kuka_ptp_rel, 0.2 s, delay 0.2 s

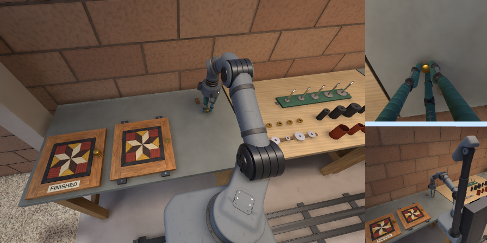R joints 40 -39 60 66 -17 64 -48, 653 -109 25, -1 0 -100, -50 87 1, 26. Torso joints 781. Base. Head -10 52. Camera 14 156 768, 61 -11 -79, -17 -99 0

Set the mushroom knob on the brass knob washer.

PTP_REL {A1 0.54, A2 -2.00, A3 -3.69, A4 2.86, A5 -0.32, A6 0.92, A7 -2.31}
GRIP(16.7)
